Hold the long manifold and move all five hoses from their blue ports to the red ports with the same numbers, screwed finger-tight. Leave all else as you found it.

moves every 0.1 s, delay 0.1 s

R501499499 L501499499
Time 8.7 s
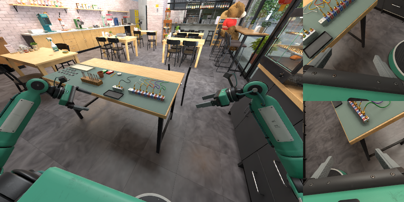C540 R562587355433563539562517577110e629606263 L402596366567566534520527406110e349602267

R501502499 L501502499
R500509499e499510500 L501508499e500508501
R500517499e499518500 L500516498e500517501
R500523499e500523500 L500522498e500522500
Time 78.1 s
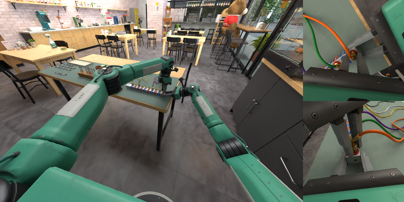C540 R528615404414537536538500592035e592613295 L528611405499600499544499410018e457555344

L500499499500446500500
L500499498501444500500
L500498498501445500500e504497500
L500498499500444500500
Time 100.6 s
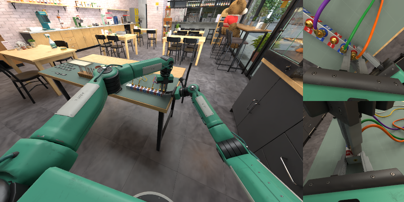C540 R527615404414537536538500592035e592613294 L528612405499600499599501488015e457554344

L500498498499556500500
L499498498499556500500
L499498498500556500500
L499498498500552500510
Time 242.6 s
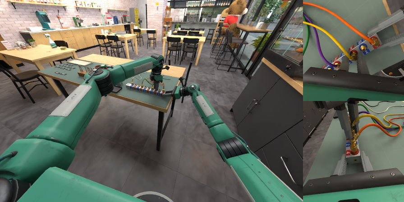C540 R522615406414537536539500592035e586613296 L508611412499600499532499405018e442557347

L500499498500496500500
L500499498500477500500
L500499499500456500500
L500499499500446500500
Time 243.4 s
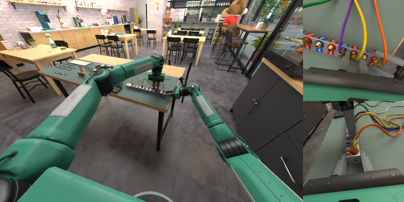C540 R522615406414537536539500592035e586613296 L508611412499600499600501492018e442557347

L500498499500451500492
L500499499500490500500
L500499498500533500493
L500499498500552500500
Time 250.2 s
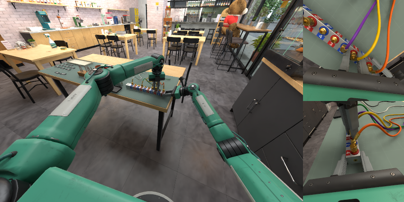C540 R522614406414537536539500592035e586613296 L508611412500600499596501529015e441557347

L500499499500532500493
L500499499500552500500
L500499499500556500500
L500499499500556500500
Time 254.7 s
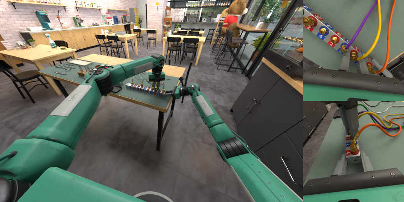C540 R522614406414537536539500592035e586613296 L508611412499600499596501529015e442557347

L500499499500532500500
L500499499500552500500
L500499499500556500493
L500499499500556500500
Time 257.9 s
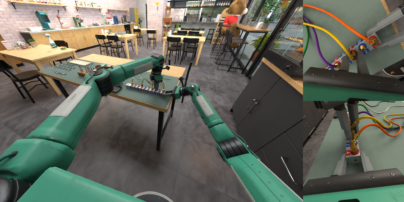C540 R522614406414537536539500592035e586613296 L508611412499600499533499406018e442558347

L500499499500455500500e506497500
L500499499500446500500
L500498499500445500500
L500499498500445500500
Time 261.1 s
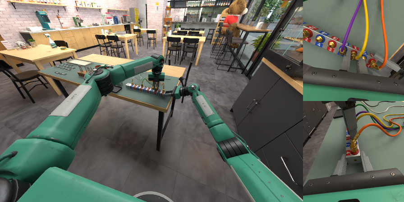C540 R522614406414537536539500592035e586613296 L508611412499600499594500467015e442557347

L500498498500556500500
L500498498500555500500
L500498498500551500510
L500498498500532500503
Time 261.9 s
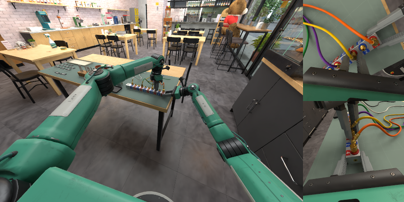C540 R522614406414537536539500592035e586613296 L508611412499600499531499405018e442558347

hold
hold
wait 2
L500499498500497500500
L500499498500477500500
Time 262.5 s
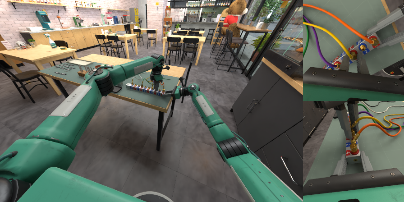C540 R522614406414537536539500592035e586613296 L508611412499600499531499405018e442558347

L500499499500456500500
L500499499500446500500
L500499499501444500500
L500499499501445500500
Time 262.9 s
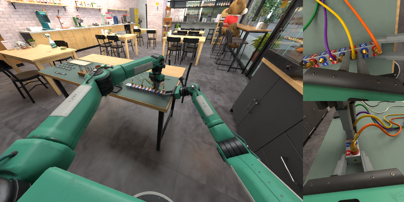C540 R522614406414537536539500592035e586613296 L508611412499600498582500443018e442558347

L500499499500445500500
L500499498500445500500
L500499498500452501492e505498499
L500498499500490500500
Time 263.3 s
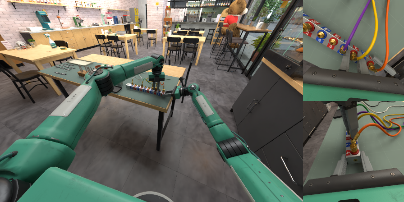C540 R522614406414537536539500592035e586613296 L508611412500600499598501522018e442557347

L500498499500533500500
L500498499500552500493
L500498499500556500500
L500498499500556500500
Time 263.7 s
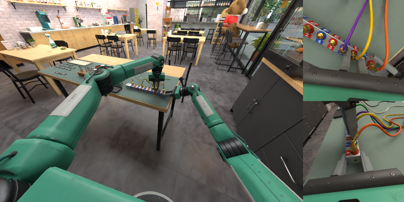C540 R522615406414537536539500592035e586613296 L508611412499600499597501477015e442557347

L500498499500556500500
L500498499500556500500
L500498499500552500510
L500498498499532500503
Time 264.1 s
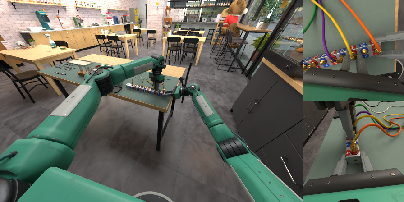C540 R522615406414537536539500592035e586613296 L508611412499600499548500412018e442557347

L500498498499512500500
L500499499500502500500
L500499499501496500500
L500499498500476500500
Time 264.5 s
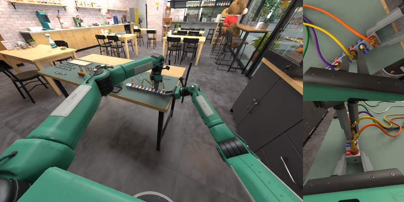C540 R522615406414537536539500592035e586613296 L508611412499600499531499405018e442557347

L500499498500455500500
L500499499500446500500
L500499499501445500500
L500499499501445500500
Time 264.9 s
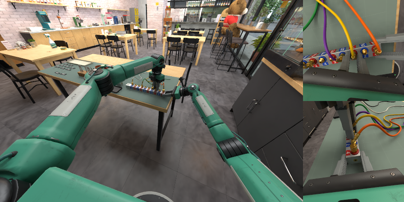C540 R522615406414537536539500592035e586613296 L508611412499600498582500443018e442557347

L500499499500444500500
L500499498500444500500
L500499498500453501492
L500499499500491500500
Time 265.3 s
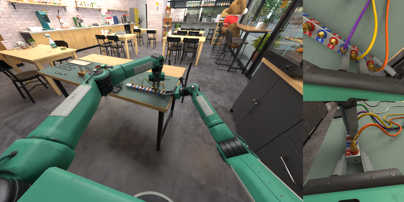C540 R522615406414537536539500592035e586613296 L508611412500600499598501522017e442557347

L500499499500532500500
L500499499500552500500
L500499499500556500493
L500499499500555500500
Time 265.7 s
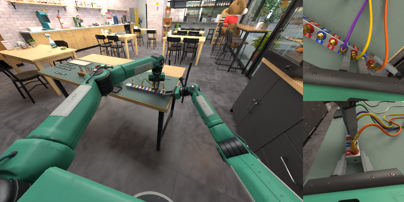C540 R522615406414537536539500592035e586613296 L508611412499600499597500476015e442558347

L500499499500555500500
L500499499500556500500
L500499499500552500510
L500499499500533500503
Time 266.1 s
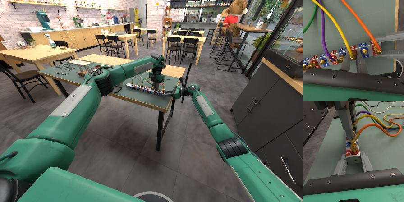C540 R522615406414537536539500592035e586613296 L508611412499600499549500413017e442558347

L500499498500512500500
hold
L500499499500496500500
L500499499500476500500
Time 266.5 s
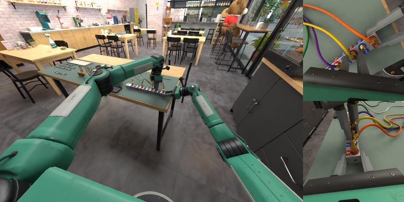C540 R522615406414537536539500592035e586613296 L508611412499600499531499405018e441558347

L501499498500456500500
L500498498500447500500
L500498499500445500500
L500499499501444500500
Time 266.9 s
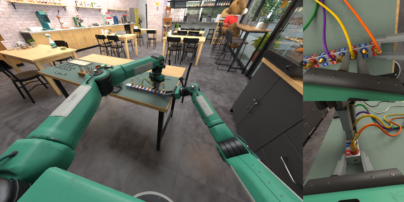C540 R522615406414537536539500592035e586613296 L508611412499600499582500443018e442558347

L500499499501444500500
L500499499500444500500e506496500
L500499499500452500492
L500498498500490500500
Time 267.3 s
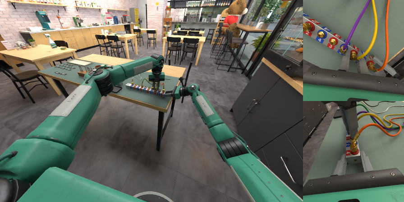C540 R522615406414537536539500592035e586613296 L508611412500600499598501521018e442556347

L500499498500532500500
L500499498500553500493
L500499498500556500500
L500499498500556500500
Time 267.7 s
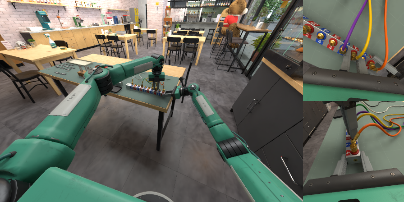C540 R522614406414537536539500592035e586613296 L508611412500600499597500476015e441556347

L500499498500555500500
L500499498500556500500
L500499498499552500510
L500498498499533500503
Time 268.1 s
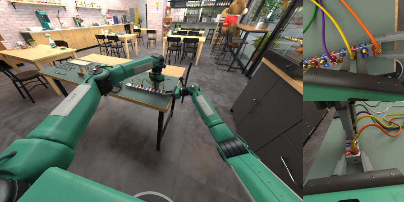C540 R522614406414537536539500592035e586613296 L508611412499600499548499412017e442557347

L500498499500511500500
hold
L500499499500496500500
L500499499500476500500
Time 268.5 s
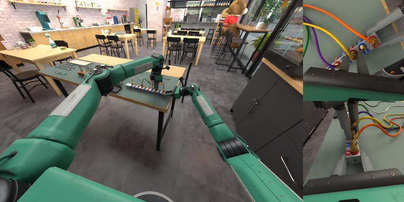C540 R522614406414537536539500592035e586613296 L508611412499600499531499405018e442557347

L500499498501456500500
L500499498501446500500
L500499499500444500500
L500499499500444500500
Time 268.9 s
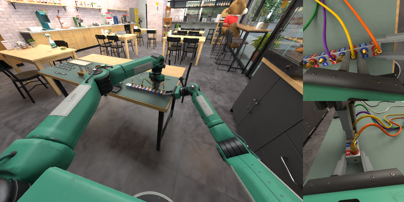C540 R522614406414537536539500592035e586613296 L508611412500600499582500443018e441557347

L500499499500445501500
L500498499500444501500
L500498498501452500492
L500499498501491500500
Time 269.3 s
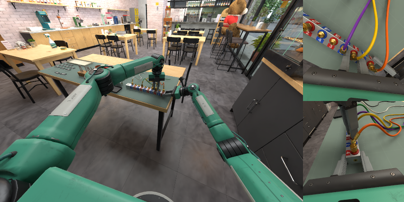C540 R522614406414537536539500592035e586613296 L508611412499600498598501522018e442557347

L499499499500532500500
L500499499499552500500
L500499499500555500500
L501499498500556500500
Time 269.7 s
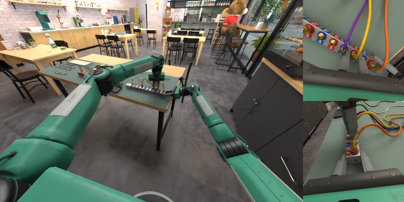C540 R522614406414537536539500592035e586613296 L508611412499600498597500476016e442557347

L500499499500555500500
L500499499500555500500
L500499499500552500503
L500499498500532500500
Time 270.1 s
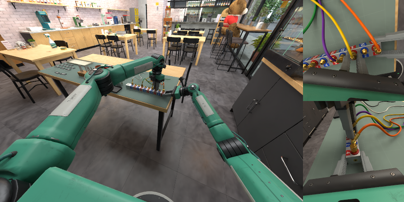C540 R522614406414537536539500592035e586613296 L508611412499600499549500413015e442557347

L500499498500512500500
hold
L500499499
hold
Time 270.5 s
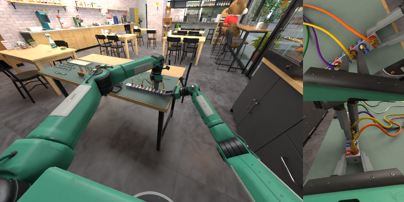C540 R522614406414537536539500592035e586613296 L508611412499600499530499405018e442557347

hold
hold
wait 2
L500498499500497500500
L500498499500477500500
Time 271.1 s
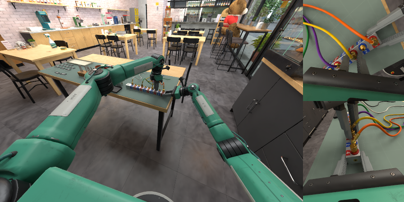C540 R522614406414537536539500592035e586613296 L508611412499600499531499405018e442557347

L500499499500456500500
L500499498500446500500
L500499498501445500500
L500499499501445500500
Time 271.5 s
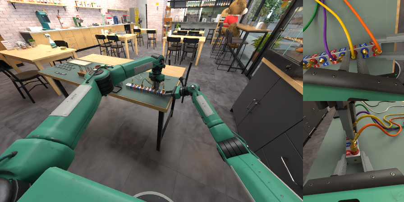C540 R522614406414537536539500592035e586613296 L508611412499600498582500443018e442557347

L500499499500444500500
L500499499500444500500
L500499499500452500492
L500499498500491500500
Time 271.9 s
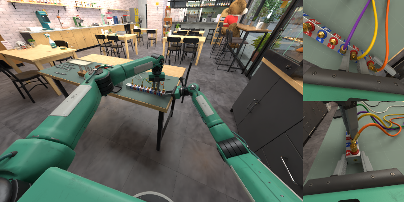C540 R522614406414537536539500592035e586613296 L508611412499600499598501521017e442557347

L500499498500532500493
L500499498500552500500
L500499498500556500500
L500499498500557500500
